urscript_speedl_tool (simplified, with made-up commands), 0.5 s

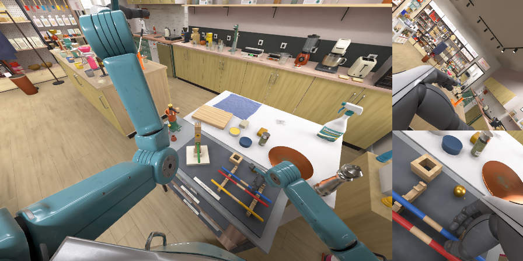R 272 613 258, -34 92 -18, 62 36 70, 20, tips 16 29 124, 24 64 125, 6 64 125. L -196 16 496, 27 -5 96, 96 0 -27, 96, tips 15 12 123, 21 -106 124, 4 -106 125. Base. Camera 671, 0 69 72, 100 0 0

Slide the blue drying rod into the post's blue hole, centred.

right: speedl(in_tool([-0.003, 0.011, 0.026, 0.00, 0.01, 0.02]), a=5)
right: rq_move(229)
right: set_thumb([-0.001, 0.010, 0.000])
right: set_index([0.000, -0.012, 0.001])
right: set_middle([0.000, -0.013, 0.000])
left: speedl(in_tool([0.000, 0.000, 0.000, 0.00, 0.00, 0.00]), a=5)
left: rq_move(0)
left: set_thumb([0.000, 0.000, 0.000])
left: set_index([0.000, 0.000, 0.000])
left: set_middle([0.000, 0.000, 0.000])
set_base([0.000, 0.000, 0.000])
